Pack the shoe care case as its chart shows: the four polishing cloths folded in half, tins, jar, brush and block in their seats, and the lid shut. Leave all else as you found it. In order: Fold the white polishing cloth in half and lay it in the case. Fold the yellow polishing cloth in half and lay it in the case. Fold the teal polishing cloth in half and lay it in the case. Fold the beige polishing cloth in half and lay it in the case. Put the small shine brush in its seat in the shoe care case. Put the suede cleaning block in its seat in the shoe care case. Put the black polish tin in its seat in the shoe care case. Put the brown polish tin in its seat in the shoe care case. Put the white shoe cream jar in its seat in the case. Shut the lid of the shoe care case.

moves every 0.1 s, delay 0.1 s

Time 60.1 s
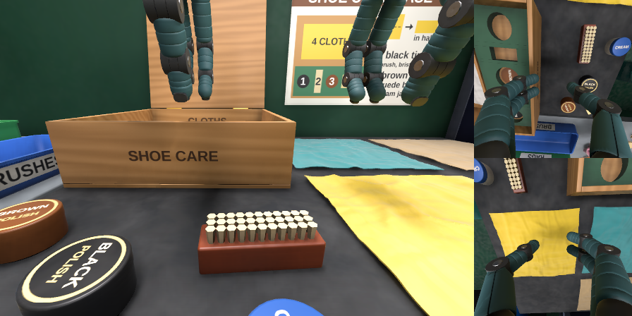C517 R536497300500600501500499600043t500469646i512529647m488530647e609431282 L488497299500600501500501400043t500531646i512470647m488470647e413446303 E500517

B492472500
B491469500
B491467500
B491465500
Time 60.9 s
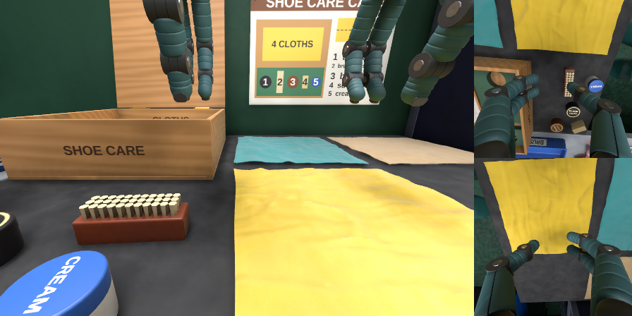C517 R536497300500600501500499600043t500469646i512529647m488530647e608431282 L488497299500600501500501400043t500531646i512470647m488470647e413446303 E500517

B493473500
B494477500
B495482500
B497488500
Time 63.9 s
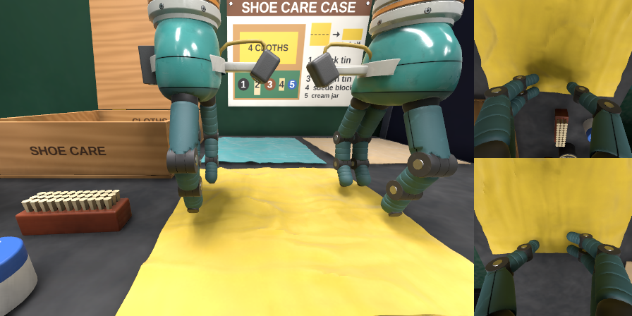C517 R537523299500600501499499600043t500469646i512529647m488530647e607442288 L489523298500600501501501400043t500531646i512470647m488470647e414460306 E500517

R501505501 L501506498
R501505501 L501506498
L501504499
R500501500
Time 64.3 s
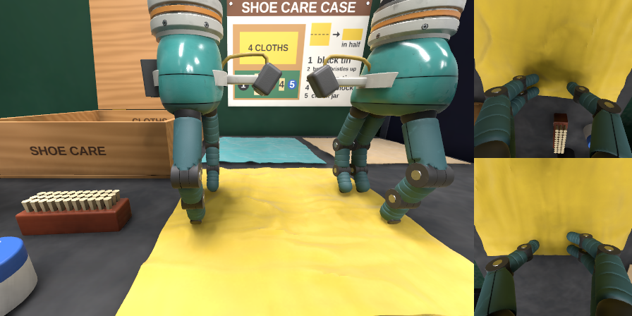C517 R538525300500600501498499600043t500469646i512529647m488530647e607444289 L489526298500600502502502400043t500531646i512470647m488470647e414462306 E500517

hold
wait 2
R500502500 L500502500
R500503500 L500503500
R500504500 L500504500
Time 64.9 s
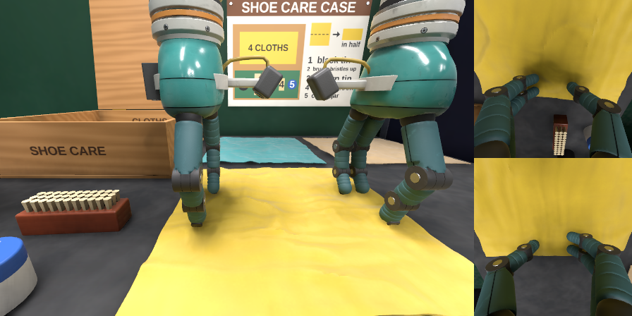C517 R538526300500600501498499600043t500469646i512529647m488530647e607444289 L490526298500600502502502400043t500531646i512470647m488470647e415462306 E500517

R500504500 L500504500
R500504500 L500504500
Rt500499500 L500505500
Lt500501500
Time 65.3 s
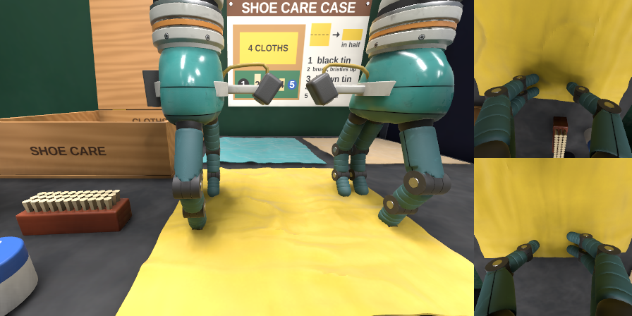C517 R538527300500600501498499600043t500470646i512530647m488530647e607445289 L490528298500600502502502400043t500530645i512470647m488470647e415463307 E500517

R500504501t500499500 L500504501
Rt500499500i500501500
R500504500t500499500
Ri500501500 Lt500501501
Rt500503500i500496500m500496500 Lt500497501i500504500m500504500
R500504500t500504500i500495500m500495500 Lt500496500i500505500m500505500
Lt500495500
Rt500499500i500494500m500495500 Lt500495500i500505500m500505500
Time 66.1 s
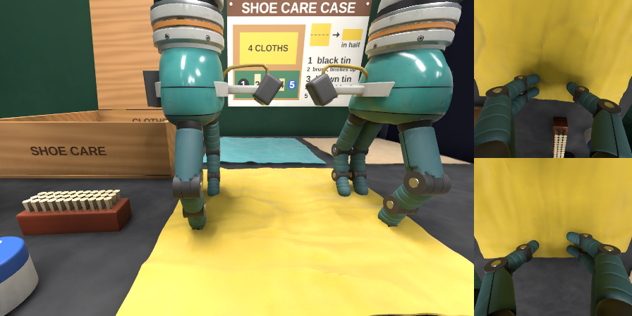C517 R538527300500600501498499600042t500469645i512528647m488529647e607445290 L490528298500600501502501400041t500530645i512473647m488471647e415463307 E500517

Rm500495500 Li500505500
Ri500494500m500495500 L500504501t500495500i500505500m500506500
Ri500494500m500494500 Lt500494500i500505500
Ri500494499 L500503501i500505500m500506499
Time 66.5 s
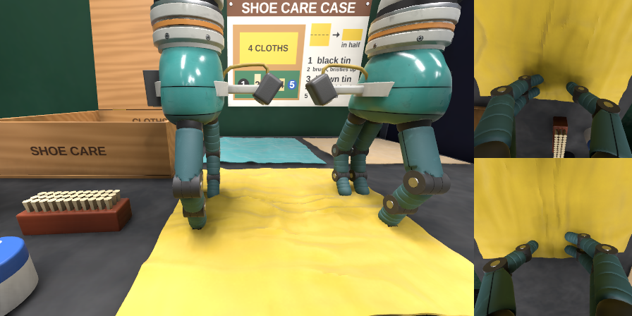C517 R538527300500600502498498600041t500468645i512526647m488526647e607445289 L490528298500600501502501400037t500530646i512479647m488472647e415463307 E500517

Rt500500501i500498499m500494499 Li500505500m500502499
Rt500505499i500494498m500494498 Lt500493499i500505500
Rt500518495i500486495m500484495 L500504502i500505500m500498500
R500504499499500501500t500529489i500478492m500477491 Lt500493499i500505500
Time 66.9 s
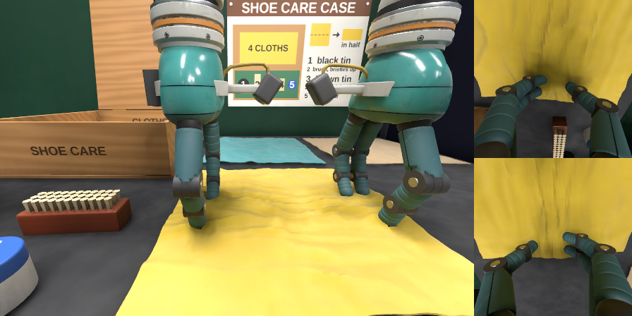C517 R538527300500600502498498600037t500469645i512522646m488524647e607445290 L490528297500600501502501400032t500528646i512484647m488475646e415463307 E500517

Rt500532487i500478491m500477491 Li500505500
R501502501500500500500t500521491i500482494m500482493 Li500505500
R500501501t500511497i500488497m500488497 Li500505500
R500502501t500508498i500489497m500489497 L500504502501499501500t500498499i500505500
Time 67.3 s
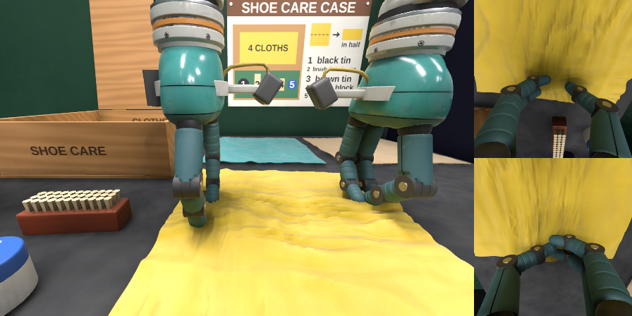C517 R538528300500600501498499600000t500497635i512502639m488502639e607445289 L490528297500600501502501400028t500528646i512490647m488474646e415463307 E500517

R500503501t500510497i500488496m500488496 Li500505500
R500500501t500488509i500508506m500508506 L500500501500500500500i500506500
Rt500492508i500506506m500506506 Lt500499500
R500501500t500494506i500504505m500504505 Lt500497500i500502499m500503500
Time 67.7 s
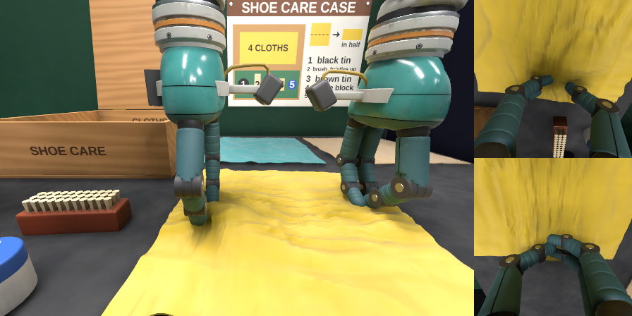C517 R538528300500600501498499600000t500495640i512500642m488500642e607445290 L490527298500600501502501400025t500527645i512494647m488474647e415463307 E500517

Rt500498504i500501503m500501503 Lt500496499i500501498m500504499
Rt500499503i500499502m500500502
Rt500498502i500502502m500502502 Li500501499
R500503501t500495502i500511501m500511501 L500498500i500499500m500502500
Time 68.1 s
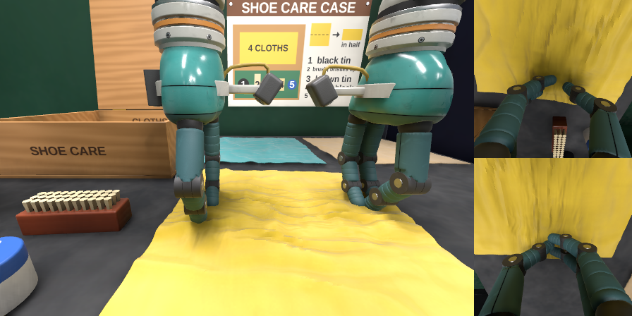C517 R538527300500600501498499600000t500494644i512500645m488501645e607445289 L490528298500600501502501400019t500523645i512497645m488477646e415463307 E500517

R500500500t500496502i500510501m500510501 L500495500t500499501i500491502
R500497500t500490502i500517501m500516501 L500494500t500500501i500484502m500501501
R500495498t500492502i500508501m500508501 L500495500t500499501i500484501m500502501
R500496497500501500500t500491500i500507500m500507500 L500497500501501500500t500502501i500487500m500499501
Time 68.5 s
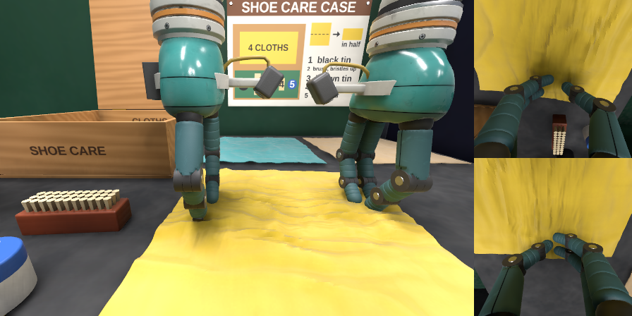C517 R538527300500600501498499600003t500490646i512510646m488510646e608445289 L490526297500600501502501400021t500522645i512490647m488479646e415462307 E500517

R500498497501502500500t500498499i500499500m500500501 Lt500499500i500494500m500501500
R500499497t500495499i500505500m500505500 L500500500500501500500t500503500i500494500m500496500
R500500497500501500500t500499500i500501500m500501500 L500500500500502500500t500500499i500499500m500499500
R500500496500502500500t500493500i500508500m500507500 Lt500505500i500495500m500495500
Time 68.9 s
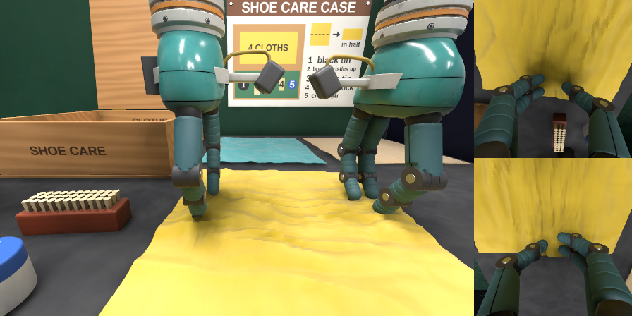C517 R538525299500600502500498600015t500483645i512515647m488516647e608444288 L490525297500600501501501400027t500523646i512478647m488479647e415462307 E500517

R500500496t500497500i500502500m500502500 L500500501500501500500t500501500i500499500m500499500
R499500496501501500500t500492500i500508500m500508500 L501500501500502500500t500505500i500495500m500495500
R499500497501501500500t500497500i500503500m500503500 Lt500501500i500499500m500499500
R500500497500502500500t500493500i500508500m500508500 L500500500500501500500t500505500i500495500m500495500
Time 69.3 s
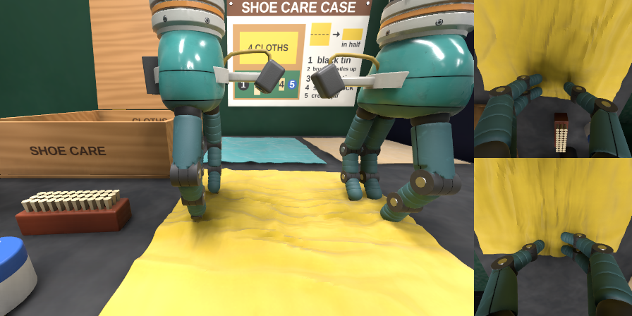C517 R538525297500600502502498600026t500477645i512521647m488521647e608444288 L490525298500600502498502400034t500526645i512475647m488475647e415462307 E500517

R500500498t500498500i500502500m500502500 L500500500500501500500t500501500i500499500m500499500
R500502499500501500500t500495500i500506500m500506500 L500501500500501500500t500503500i500497500m500497500
R500505499 L500504500t500502500
R500505500 L500505500
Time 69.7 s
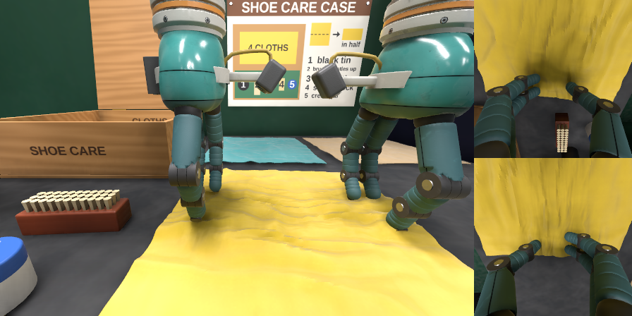C517 R537526296500600503504497600037t500472646i512526647m488527647e608444289 L490525298500600502497502400040t500529645i512472647m488472647e415462307 E500517

R500502500
Rt500499500
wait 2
R500501500 L500501500
R500503500 L500503500
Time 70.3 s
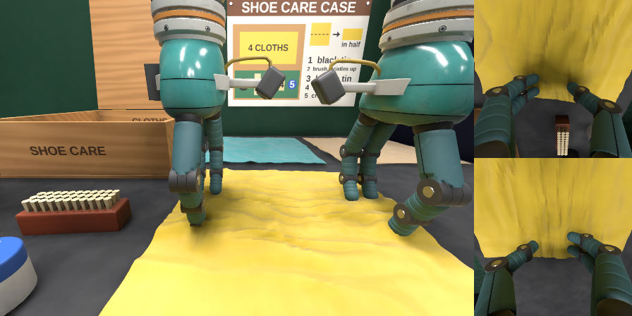C517 R537527296500600503504497600043t500470645i512530647m488530647e608445289 L490526298500600502496502400043t500531645i512471647m488470647e415463307 E500517

R500504500501500500500 L500504500
Rt500498501 L500504500
L500505500
L500505500
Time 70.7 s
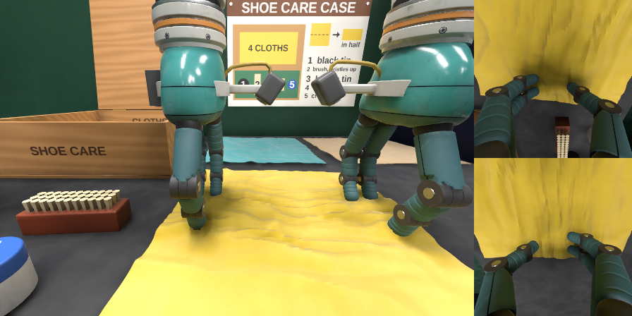C517 R537527296500600503504497600043t500470645i512530647m488530647e608445289 L490528298500600502496502400043t500531645i512470647m488470647e415464307 E500517

Rt500497501 L500505501
hold
Lt500501501i500499500
L500504500
Rt500496502 Lm500499500
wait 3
Rt500504501i500495500m500494500 Li500499499
Rt500505500 Lt500502501
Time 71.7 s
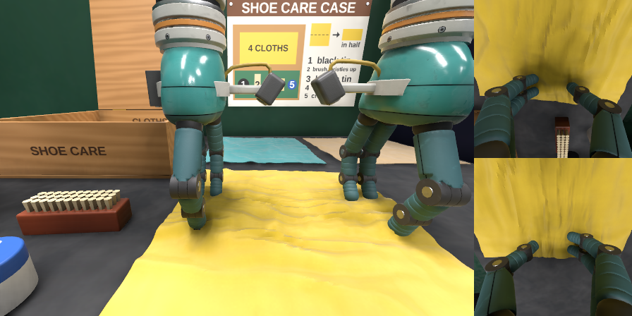C517 R537527296500600503504497600043t500470646i512530647m488530647e608445289 L490528298500600501496501400043t500530645i512470647m488470647e415464307 E500517

Rt500505500i500495500
R500503502t500506500i500495500m500494500 Li500500501
R500503502t500501500i500495500m500494500
Ri500495500m500494500
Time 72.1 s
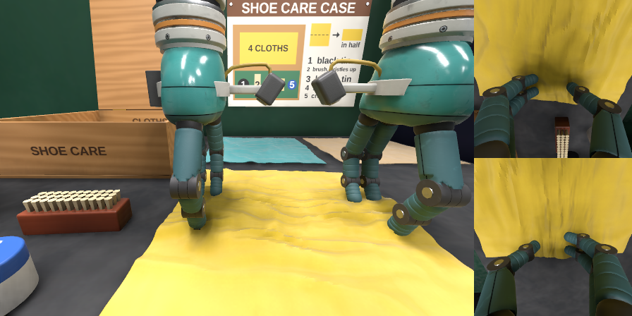C517 R537527296500600502504498600035t500472646i512524647m488524647e608445289 L490528298500600501496501400043t500530645i512469646m488470647e415464307 E500517

R500504502i500495500m500494500 Li500501500
Ri500495500m500494500 Lt500503502
Rt500501500i500494500m500494500
Ri500494500m500494500
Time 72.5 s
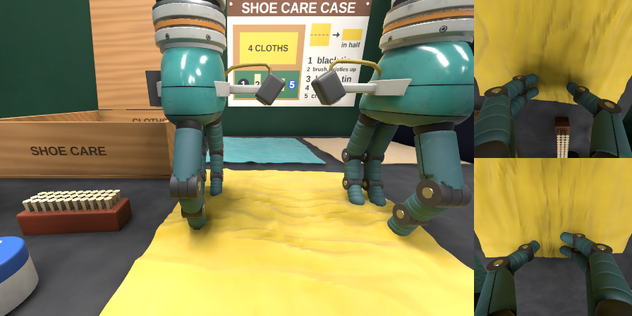C517 R537527296500600502504498600029t500472646i512519647m488517647e608445289 L490528298500600501496501400043t500530645i512470647m488470647e415464307 E500517

Ri500494500m500494500 Lt500503501
Ri500494500m500494500
Ri500494500m500493499
Rt500501500i500494500m500497499 Lt500504500
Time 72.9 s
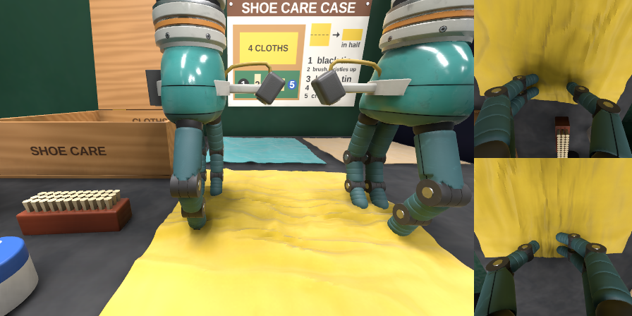C517 R537527296500600503504497600024t500471646i512512647m488513648e608445289 L490528298500600501496501400043t500530646i512470647m488470647e415464307 E500517

Ri500494500
Rt500501500i500494500
Ri500494500
Rt500508498i500494497m500493497
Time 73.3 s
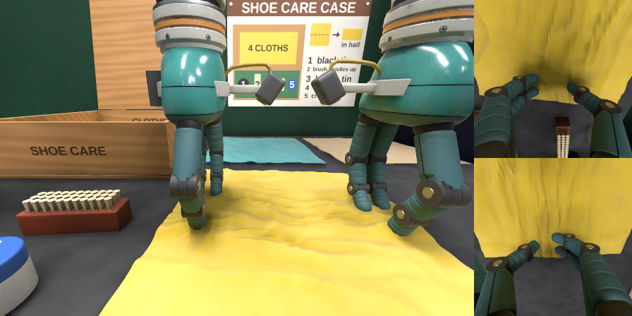C517 R537527296500600503504497600020t500471645i512505647m488510647e608445289 L490528298500600501496501400044t500531645i512470647m488470647e415464307 E500517

Rt500521494i500485492m500484493
Rt500532487i500479486m500477488
Rt500529486i500481488m500480489
Rt500519490i500484491m500485493
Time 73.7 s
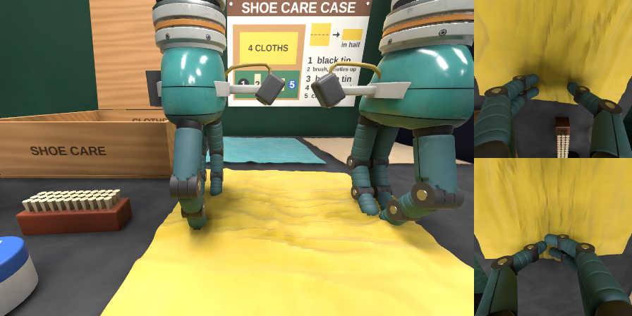C517 R537528296500600503504497600000t500487641i512493641m488496641e608445289 L490528298500600501496501400044t500531645i512470647m488470647e415464307 E500517

R500500500500500500500t500494506i500507506m500507507 L500500500500500500500
Rm500507507
Rt500496504i500509504m500508505 Lt500502501
Rt500500502i500504502m500503502 Lt500499500
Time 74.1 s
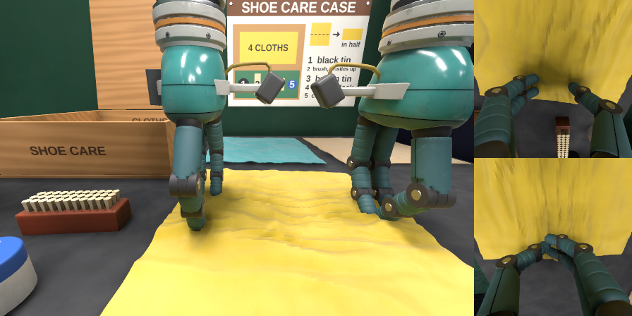C517 R537527296500600503504497600000t500488643i512496645m488497645e608445289 L490527298500600501496501400046t500533646i512470647m488470647e415464307 E500517

Rt500501501
R500501500t500502502i500512501m500513501 Lt500499500
R500498500499500500500i500514501m500515501 Lt500499500
R500495501t500498502i500516501m500517501
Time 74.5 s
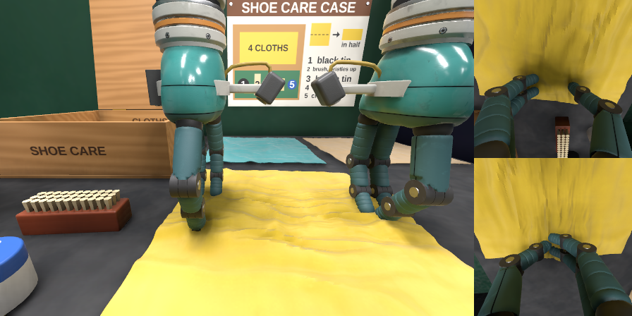C517 R537527296500600503504497600000t500490645i512504646m488504646e608445289 L490528298500600501496501400045t500532646i512470647m488470647e415464307 E500517

R500495501499500500500i500507501m500507501 Lt500498500
R500495500t500495500i500504500m500504500
Rt500495499i500502500
hold
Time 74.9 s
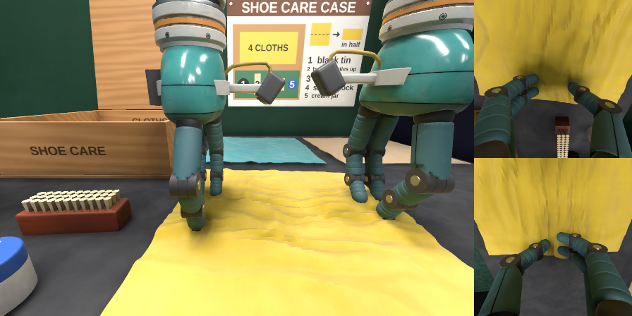C517 R537525296500600502504498600011t500486646i512514647m488515647e608444288 L490527298500600501496501400045t500532646i512470647m488470647e415464307 E500517

Ri500501500 Lt500498500
Rt500496500i500503500m500503500
Lt500497499
Ri500503500m500503500
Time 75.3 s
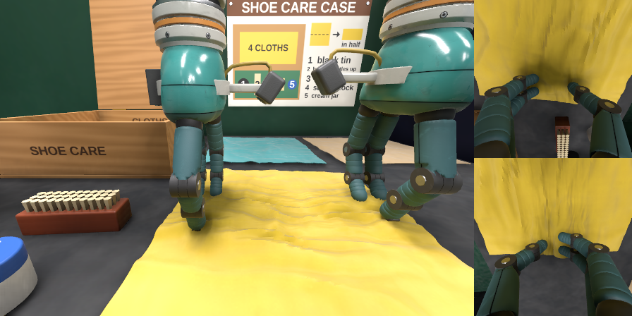C517 R537525296500600502504498600017t500482645i512517647m488516646e608444288 L490527298500600501496501400045t500532646i512470647m488470647e415464307 E500517

hold
Rt500497500i500504500m500504500
Rt500497500
hold
hold
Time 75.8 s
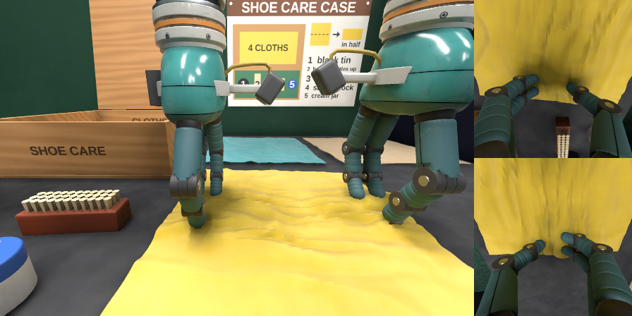C517 R537525296500600502504498600025t500478645i512521647m488521646e608444288 L490528298500600501496501400043t500530645i512470647m488470647e415464307 E500517

Rt500496500i500504500m500504500 Lt500500501
hold
Lt500501500
Lt500501500
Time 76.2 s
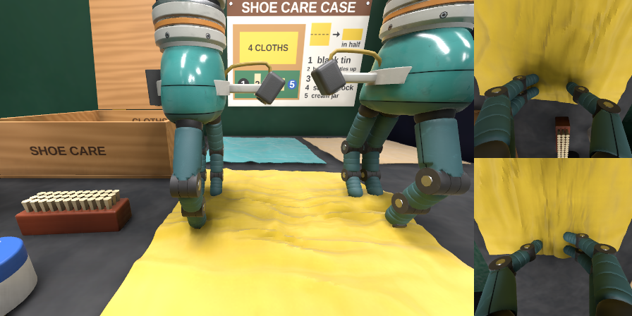C517 R537525296500600502504498600033t500474646i512525647m488525646e608444288 L490527298500600501496501400043t500530646i512470647m488470647e415464307 E500517

Rt500496500i500504500m500504500
Lt500501500
hold
Rt500499500m500501500
Rt500497500i500503500m500503500 Lt500502500
Rm500503500
hold
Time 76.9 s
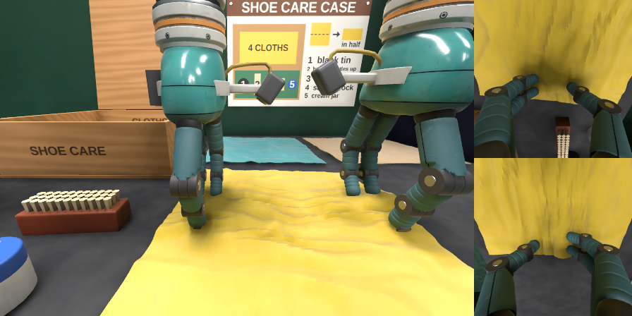C517 R537525296500600502504498600042t500470646i512529647m488529647e608444288 L490528298500600501496501400043t500530645i512470647m488470647e415464307 E500517

hold
Rt500496500i500504500m500504500
Lt500501501
hold
hold
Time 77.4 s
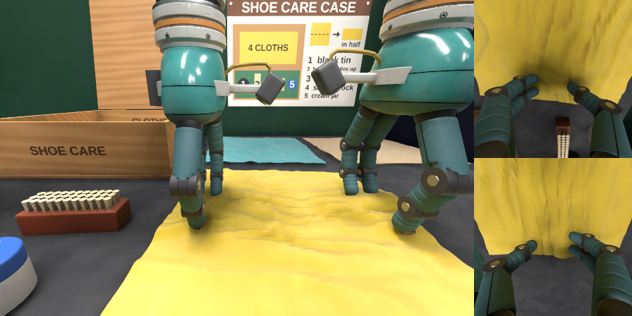C517 R537525296500600502504498600050t500465646i512533647m488533647e608444288 L490528298500600501496501400044t500531645i512470647m488470647e415464307 E500517

Rt500496500i500504500m500504500
R500499501
Lt500502500
R500500500
Rt500496500i500504500m500504500
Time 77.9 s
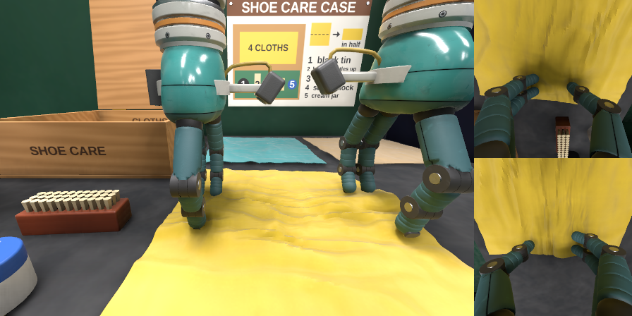C517 R537524296500600502504498600059t500461645i512537647m488537646e608444288 L490528298500600501496501400044t500531646i512470647m488470647e415464307 E500517

hold
hold
Rt500499500
Rt500496500i500504500m500504500
hold
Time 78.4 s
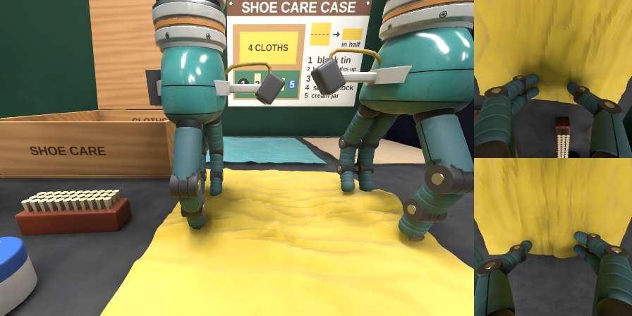C517 R537525296500600502504498600066t500458646i512541647m488541646e608444288 L490528298500600501496501400044t500531645i512470647m488470647e415464307 E500517

Rt500497500
hold
Rt500497500i500503500m500503500
Rm500503500
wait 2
R500501500t500499500i500502500m500502500
R500504500
